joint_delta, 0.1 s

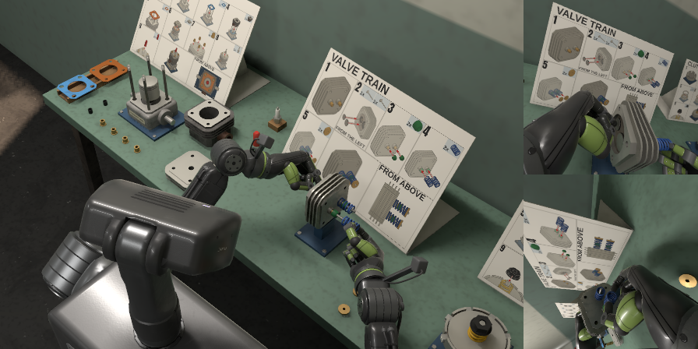R joints 24 19 -32 109 38 -43 136, 539 15 115, 37 90 23, 64 -7 -76, 9, tips 18 30 107, 18 63 108, 7 45 64, -10 42 57, -22 42 52. L joints 30 16 -4 102 48 -73 45, 576 123 116, 13 -82 -56, -99 -16 1, 0, tips 21 -44 80, 17 -50 125, 6 -44 74, -10 -40 66, -22 -39 60. Torso joints 374. Base. Camera -231 -403 1127, 53 46 -71, 65 -76 0

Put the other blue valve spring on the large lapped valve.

R503467492489467491507491t500502499i501495498m500500500r500500500l501499500 L500499499500500500500500t500500500i500496501m500500500r500500500l500500500 B500500500
